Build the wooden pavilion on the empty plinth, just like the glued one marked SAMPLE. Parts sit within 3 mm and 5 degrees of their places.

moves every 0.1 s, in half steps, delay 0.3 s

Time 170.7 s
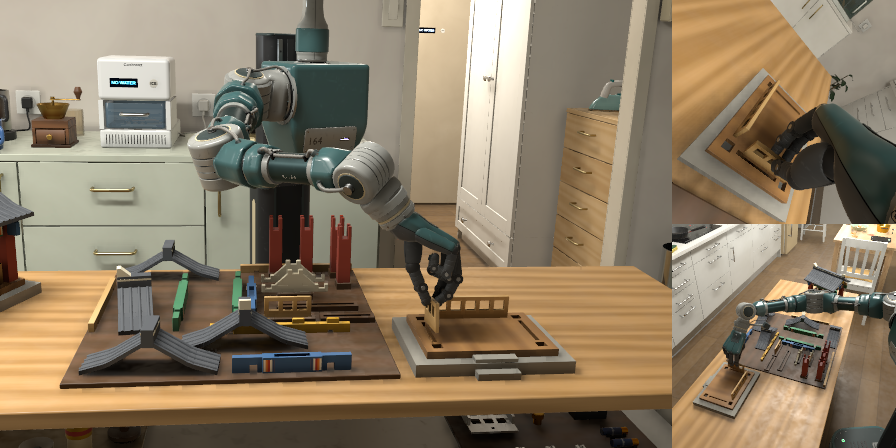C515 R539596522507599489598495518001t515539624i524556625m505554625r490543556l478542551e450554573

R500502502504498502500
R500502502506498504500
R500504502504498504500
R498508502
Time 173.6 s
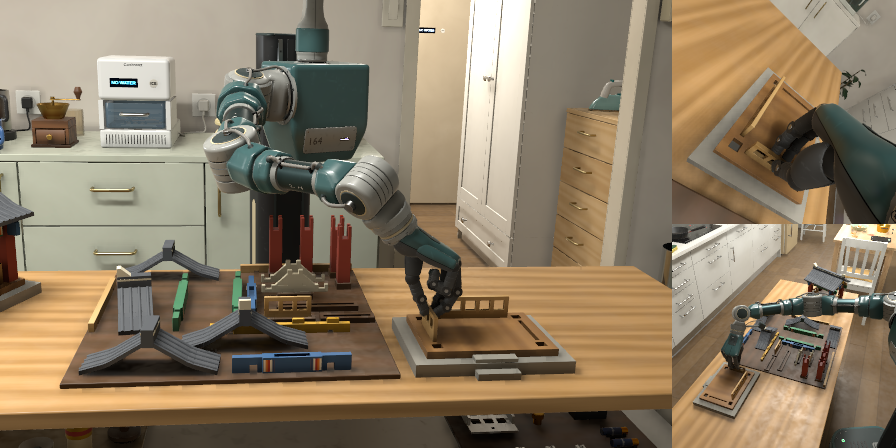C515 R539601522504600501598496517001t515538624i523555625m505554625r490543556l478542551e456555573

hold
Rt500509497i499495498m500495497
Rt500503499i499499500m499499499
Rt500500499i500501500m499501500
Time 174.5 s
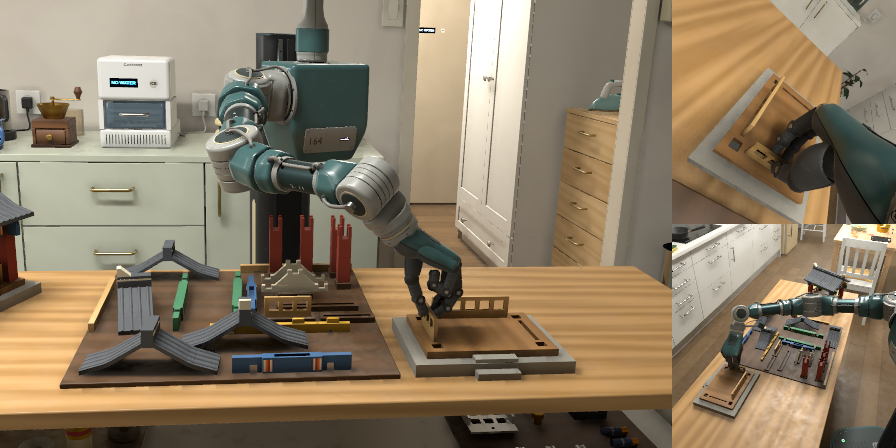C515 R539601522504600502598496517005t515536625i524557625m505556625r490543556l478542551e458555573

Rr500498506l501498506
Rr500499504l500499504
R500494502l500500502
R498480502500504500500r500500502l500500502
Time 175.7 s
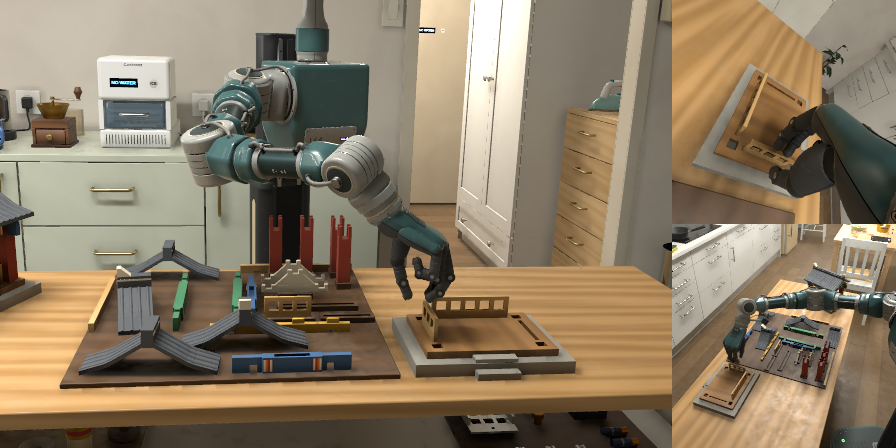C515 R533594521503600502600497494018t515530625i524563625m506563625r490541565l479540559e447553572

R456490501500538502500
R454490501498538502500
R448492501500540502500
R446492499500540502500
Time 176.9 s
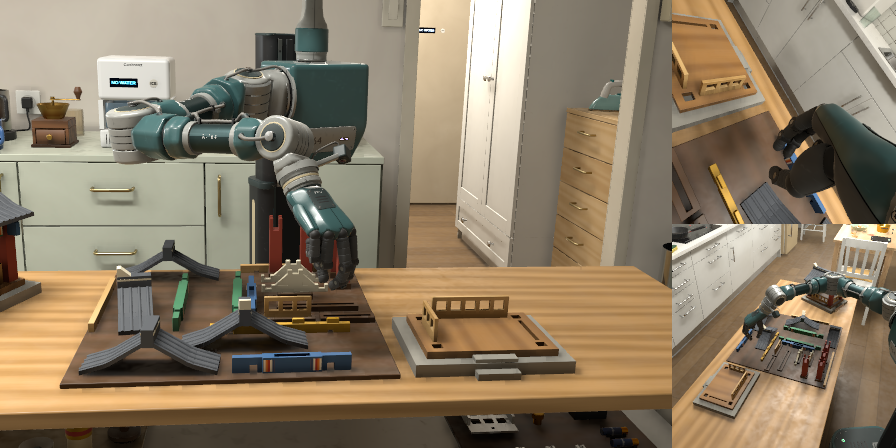C515 R498589520501600500561499421018t515530625i524563625m506563625r490541566l479539560e412546580

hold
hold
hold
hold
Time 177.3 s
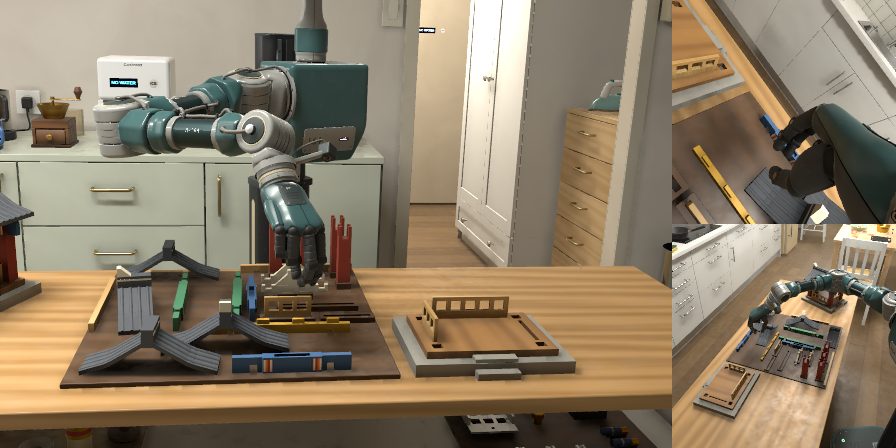C515 R489588520500600500551500414018t515530625i524563625m506563625r490541566l479539560e405544584

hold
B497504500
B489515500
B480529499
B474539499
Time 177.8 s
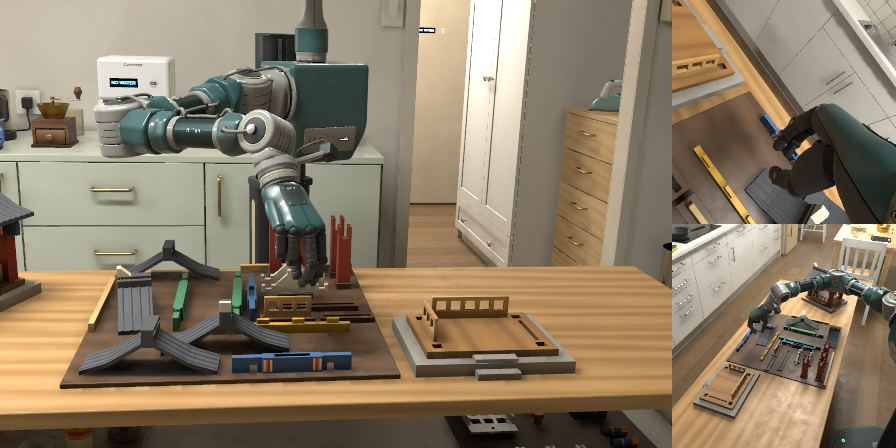C515 R489589519500600501551501414018t515530625i524563625m506563625r490541566l479539560e406544584

B472542499
B475538499
R498504496 B483526499
B493511500
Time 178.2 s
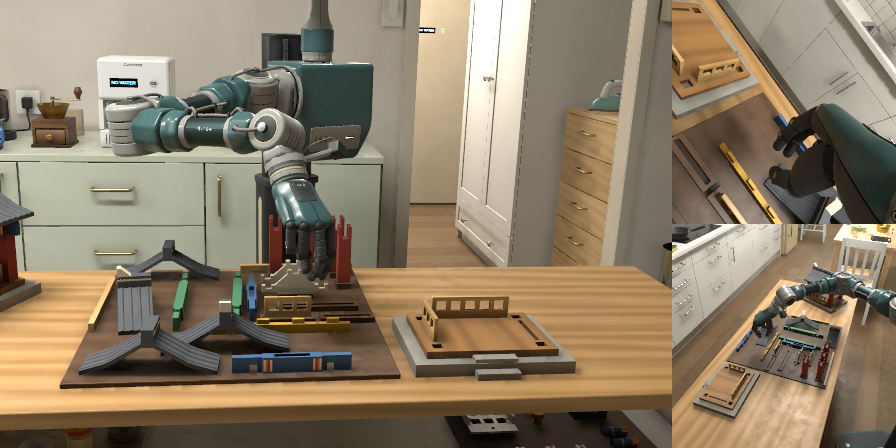C515 R494588531500600501551501414018t515530625i524563625m506563625r490541566l479539560e410544595

hold
hold
hold
hold
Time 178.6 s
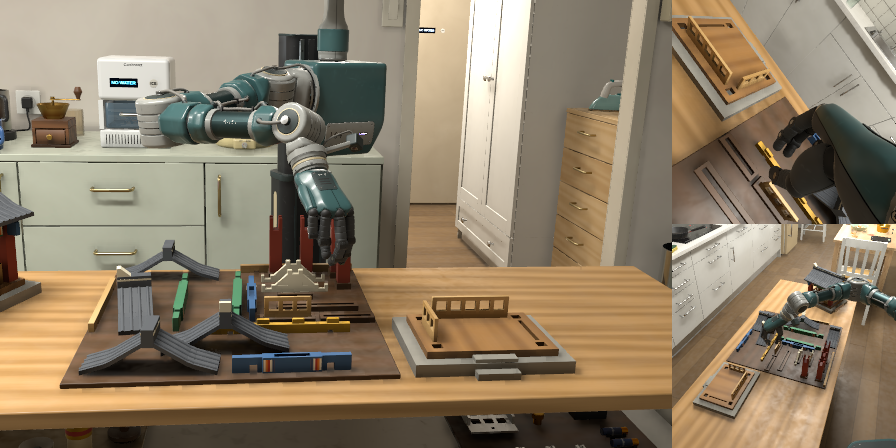C515 R500588544500600500550500414018t515530625i524563625m506563625r490541566l479539560e416544608

hold
hold
hold
hold
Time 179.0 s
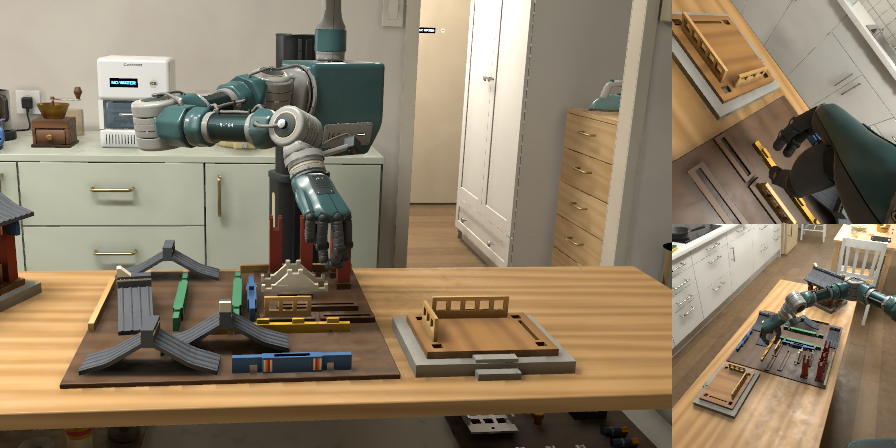C515 R499589543500600501551501414018t515530625i524563625m506563625r490541566l479539560e416544607

R492490503500510500500
R480482503498520500500
R460484501498528500500
R444494500498532500500
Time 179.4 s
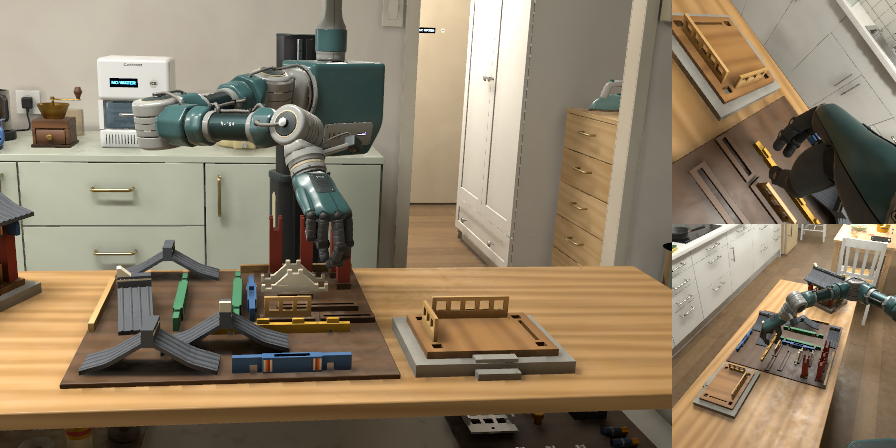C515 R499588543500600501550501414018t515530625i524563625m506563625r490541566l479539560e416544607

R440512500500534500500
R446530501500532500500
R462542500500526500500
R478542501500520500500
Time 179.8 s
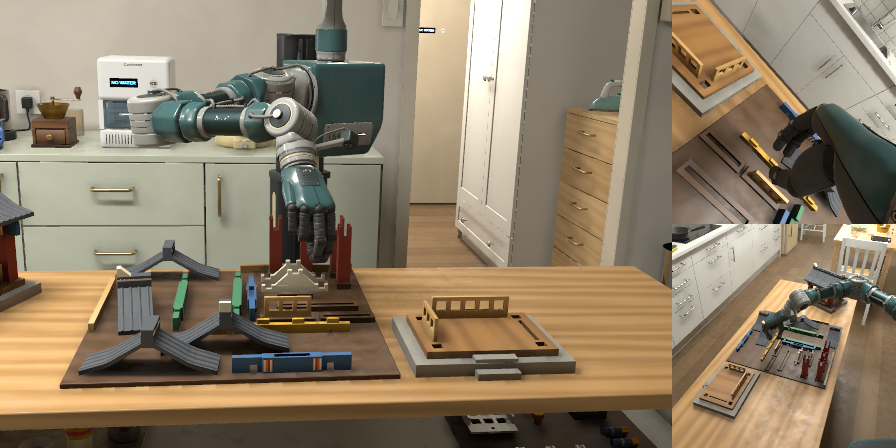C515 R492586542500600500534500406018t515530625i524563625m506563625r490541566l479539560e412543610

R492526503
hold
hold
hold
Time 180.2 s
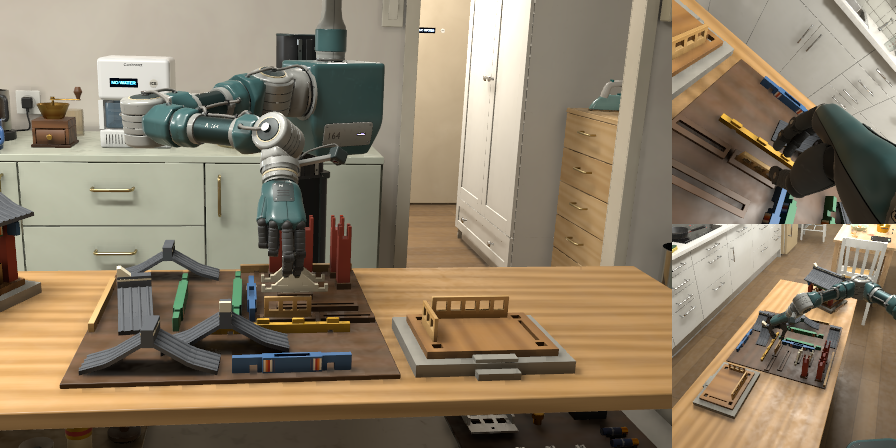C515 R483593542501600500516500401018t515530625i524563625m506563625r490541566l479539560e409544612

hold
R500500502
R502500500
hold
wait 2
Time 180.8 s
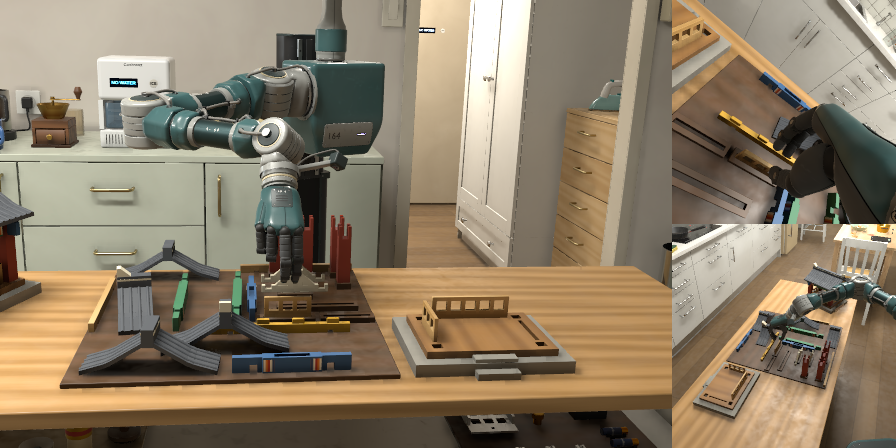C515 R483595542500600500513500401018t515530625i524563625m506563625r490541566l479539560e409545612

R498520502500502498500
R498542502500502496500
R498548502
R498538502
R500522502
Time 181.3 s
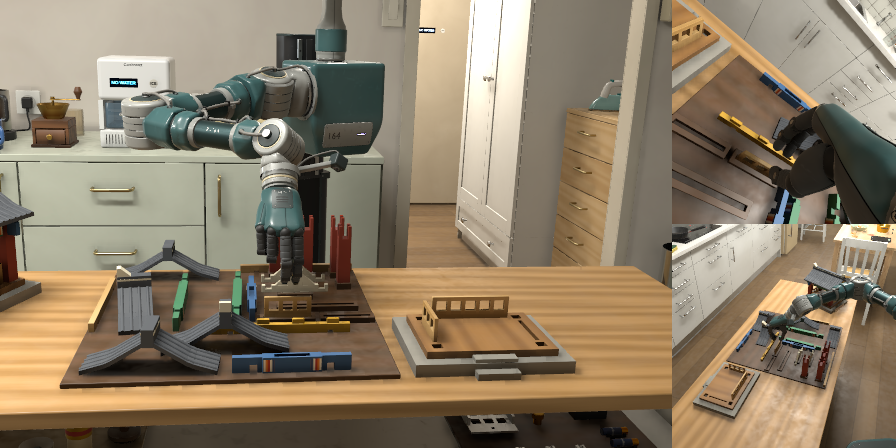C515 R483597542501600500513500401018t515530625i524563625m506563625r490541566l479539560e409545612

hold
hold
hold
Rt500506500i500495500m500496500
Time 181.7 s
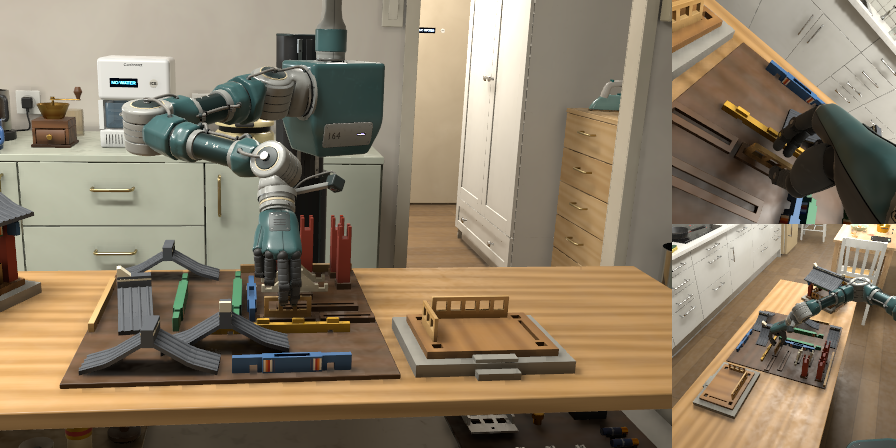C515 R483605541502600501513500401018t515530625i524563625m506563625r490541566l479539560e409547613

hold
Rt500506500i500495500m500496500
Rt500505500i500495500m500495500
Rt500505500i500495500
Rt500505500i500495500m500495500
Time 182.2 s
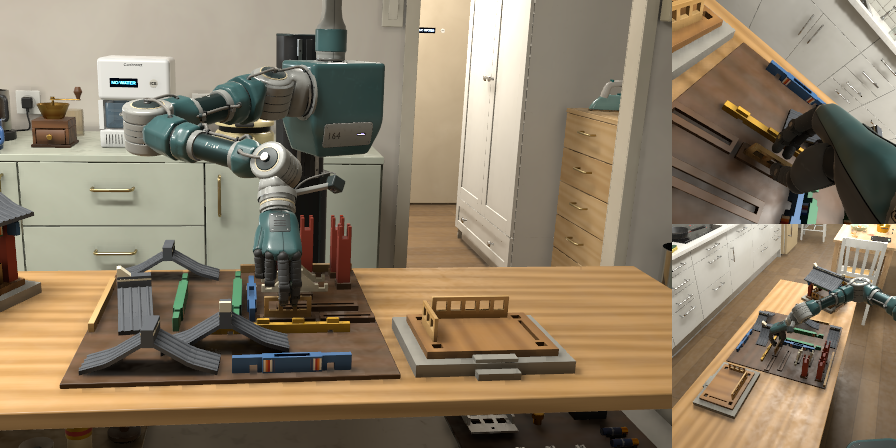C515 R483605541502600500513500401009t515535625i524559625m506559625r490541566l479539560e409547613

Rt501504498i500498499m500499499
Rt501510496i499496498m500497498r500500499l500501499
Rt502515494i498494497m500495497r500500497l501500497
Rt502515494i498493497m500494497l501501497
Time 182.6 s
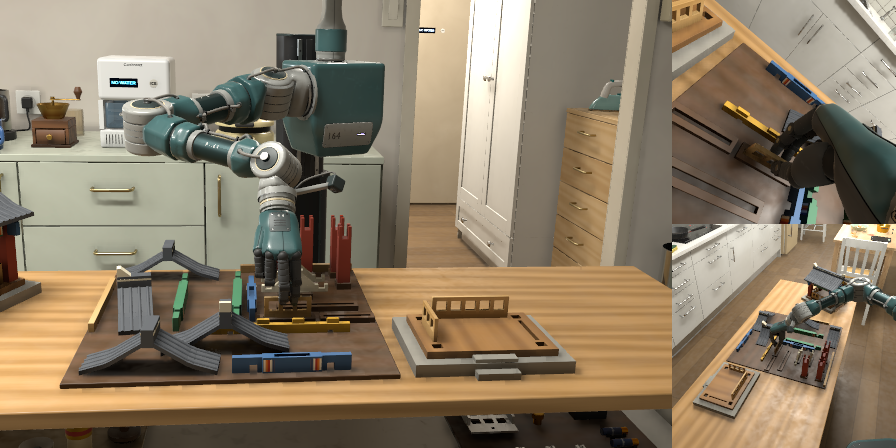C515 R483605541502600500513500401003t515537626i524555626m506555626r490541566l479539560e409547613

R502490504r500500497
R502474504t501514495r500500497l501500498
R502456502500498500500m499494497l500500498
R504442502500490500500r499500497l500500498
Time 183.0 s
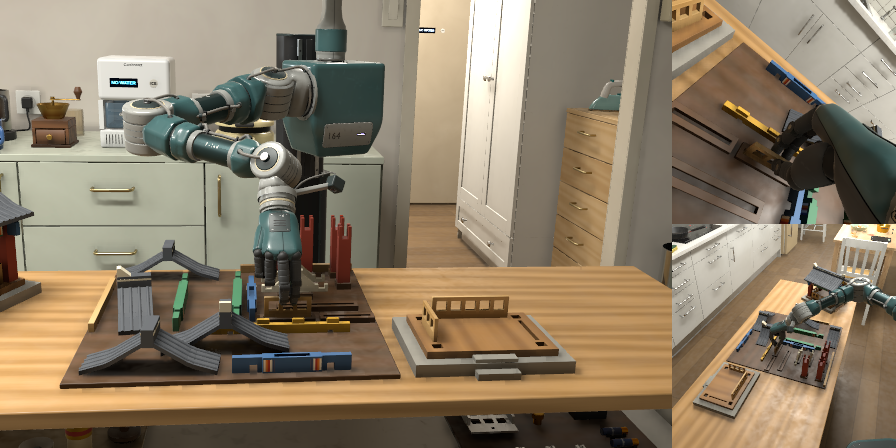C515 R483605541502600500513500401001t515539624i524555625m507556625r490541563l479540557e409547613

R510436499500482502500
R518436499500474502500r500501497l500501498e502480496
R522446499500472502500
R522456499498472502500
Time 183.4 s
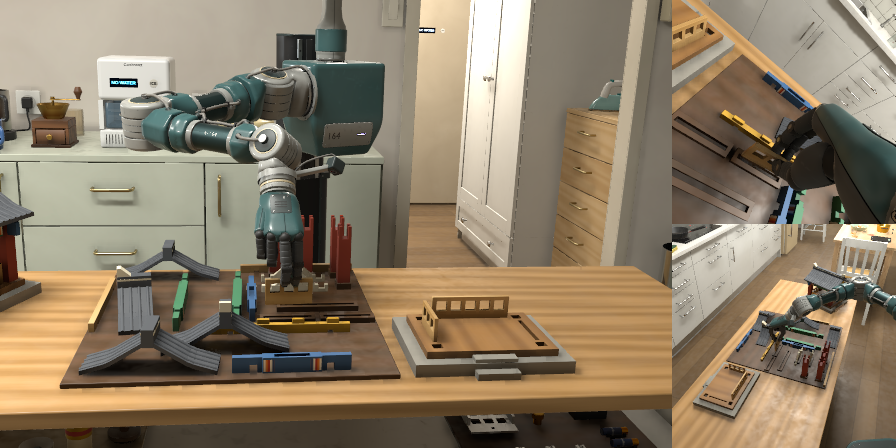C515 R483596541502600500517500402001t515539624i524555625m506556625r490541560l479540554e408546613

R524466498500474500500r500501498l500501498
R522470497500480500500
R518478499500486500500
hold
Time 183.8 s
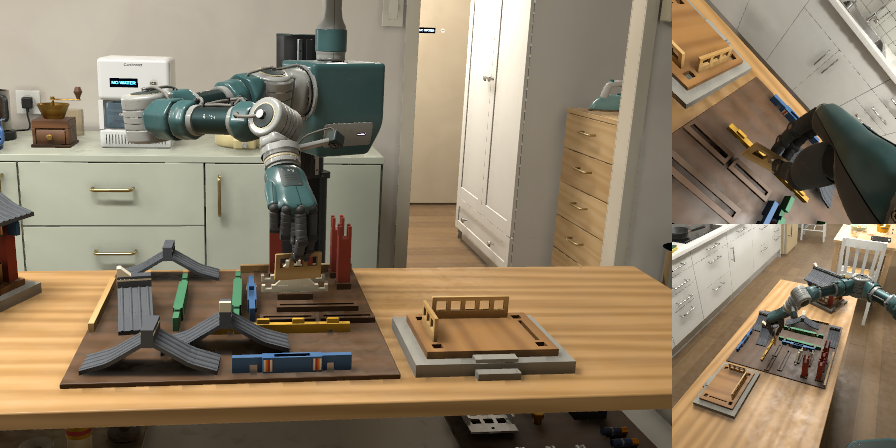C515 R487585541500600500537500407001t515539624i524555625m506556625r490541558l479541552e410542612

hold
hold
hold
B501500501
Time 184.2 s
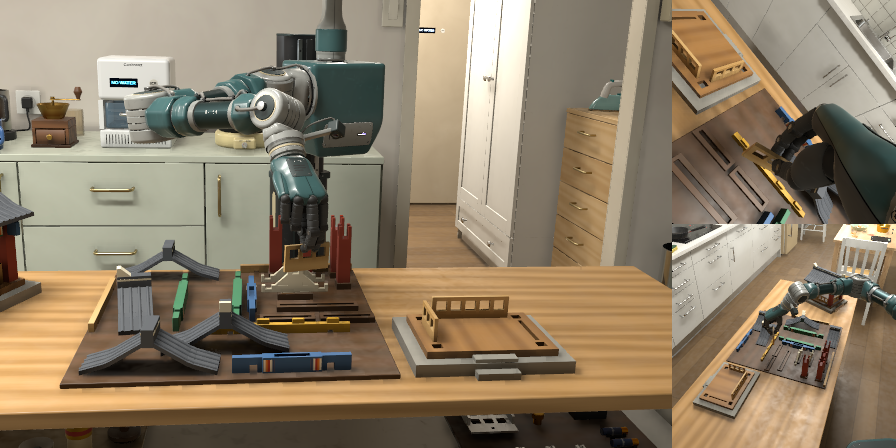C515 R490582540500600500544500410001t515539624i524555625m506556625r490542556l478542551e412542610

B507502507
B518505518
B530510530
B540514540
B546516545
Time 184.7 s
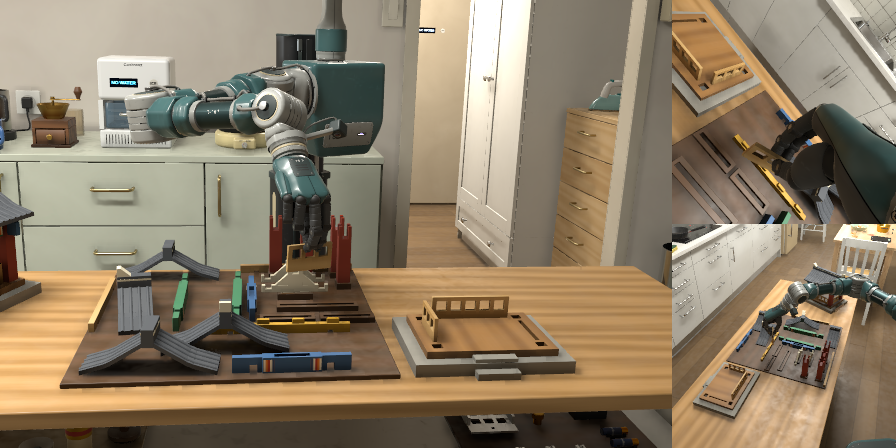C515 R493581539501600500545500411001t515539624i524555625m506556625r490542556l478542551e413542609

B546516546
B542514542
B534512534
R494494504498500500500 B523508524
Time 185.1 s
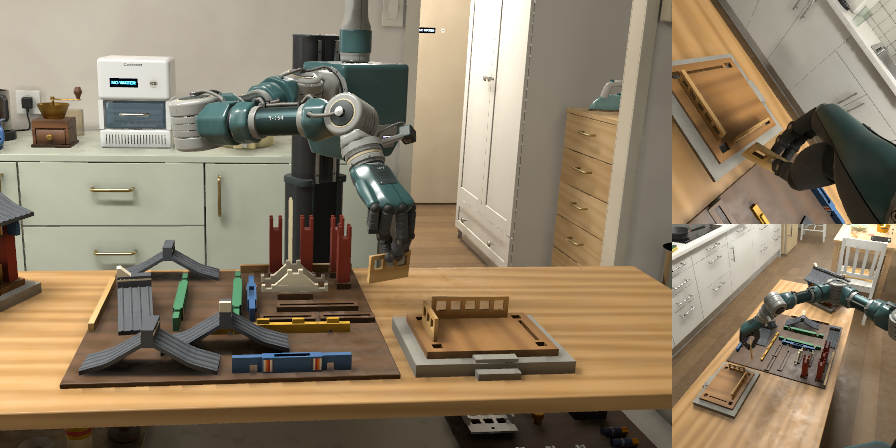C515 R528582529500600500556500417001t515539624i524555625m506556625r490542556l478542551e437542592

B510504511
hold
hold
hold
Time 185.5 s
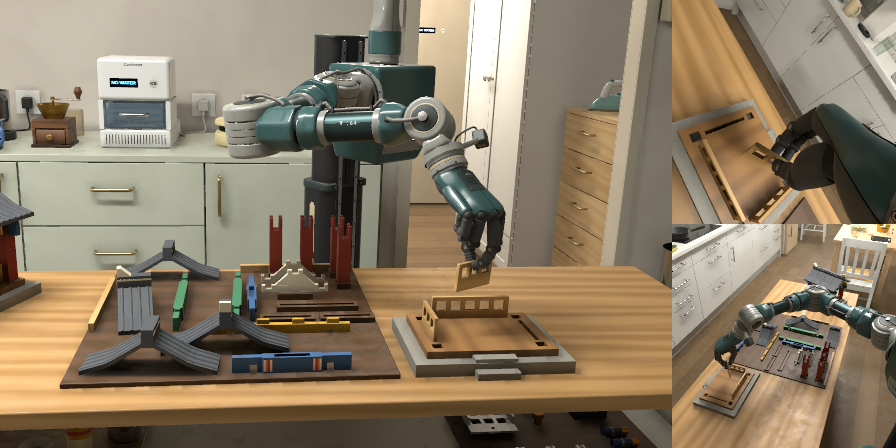C515 R557582525500600500563500422001t515539624i524555625m506556625r490542556l478542551e462542577

R506502502
hold
hold
hold
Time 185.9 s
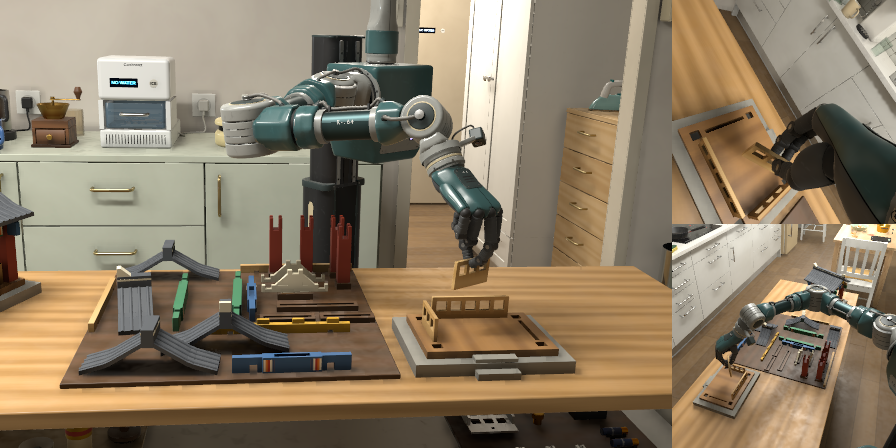C515 R554582525500600500563500422001t515539624i524555625m506556625r490542556l478542551e463542577

hold
R514500503498490500500
R530502504496478500500
R540504505496470498500
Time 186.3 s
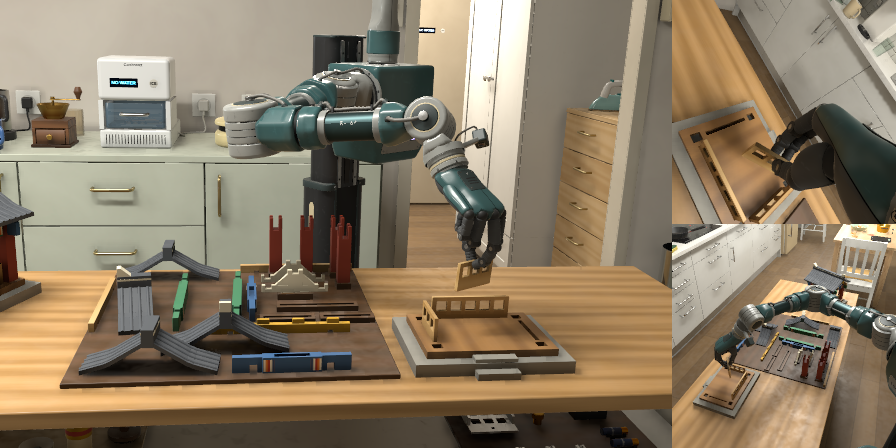C515 R555582525500600500563500422001t515539624i524555625m506556625r490542556l478542551e463542577

R540506505496466498500
R536506506496464498500t502513496m500493497r499501500
R532506504496462498500
R530506504496462498500
